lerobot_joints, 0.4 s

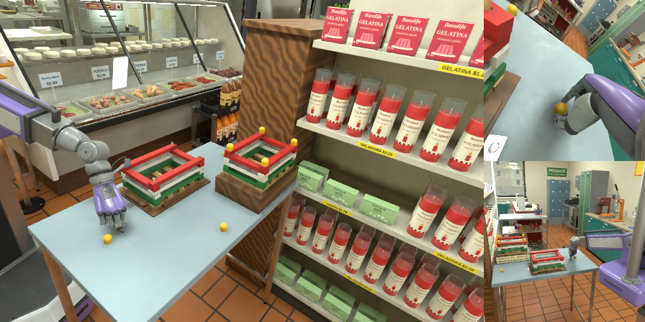R joints -6 74 55 -29 -46 51, 666 9 16, 0 0 -100, 87 -50 0, 10, tips 15 28 122, 15 70 123, 6 36 87, -8 31 79, -18 33 70. Torso joints 705. Base. Camera 1211 -476 656, -29 81 -50, 92 39 9
{"j1.pos": -5.7, "j2.pos": 74.0, "j3.pos": 54.8, "j4.pos": -29.3, "j5.pos": -46.4, "j6.pos": 51.0, "grip.pos": 11, "thumb_x.pos": 15.4, "thumb_y.pos": 27.7, "thumb_z.pos": 121.9, "index_x.pos": 15.3, "index_y.pos": 69.9, "index_z.pos": 122.8, "middle_x.pos": 6.0, "middle_y.pos": 36.2, "middle_z.pos": 86.9, "ring_x.pos": -8.4, "ring_y.pos": 31.2, "ring_z.pos": 78.6, "little_x.pos": -18.3, "little_y.pos": 32.7, "little_z.pos": 70.4, "t1.pos": 704.7, "forward.pos": 0.0, "left.pos": 0.0, "turn_left.pos": 0.0}

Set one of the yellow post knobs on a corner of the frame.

{"j1.pos": -5.7, "j2.pos": 74.0, "j3.pos": 54.8, "j4.pos": -29.3, "j5.pos": -46.4, "j6.pos": 51.0, "grip.pos": 2, "thumb_x.pos": 15.4, "thumb_y.pos": 33.2, "thumb_z.pos": 122.0, "index_x.pos": 15.3, "index_y.pos": 65.9, "index_z.pos": 122.8, "middle_x.pos": 6.7, "middle_y.pos": 36.4, "middle_z.pos": 86.6, "ring_x.pos": -8.4, "ring_y.pos": 31.1, "ring_z.pos": 78.4, "little_x.pos": -18.2, "little_y.pos": 32.1, "little_z.pos": 71.3, "t1.pos": 704.7, "forward.pos": 0.2, "left.pos": 0.1, "turn_left.pos": 0.0}
